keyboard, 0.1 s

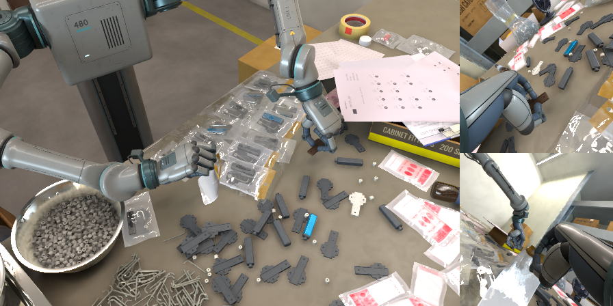R -61 687 584, 81 57 16, 56 -82 12, 0, tips 17 40 104, 20 51 102, 7 32 70, -8 29 64, -17 31 56. L 176 735 665, -5 100 -1, -68 -3 73, 0, tips 18 -35 105, 19 -60 104, 7 -33 71, -8 -29 64, -17 -31 57. Camera 1562, -4 74 67, 100 5 0

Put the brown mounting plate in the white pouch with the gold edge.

L> a8 r11 s3 k2 e1 j4
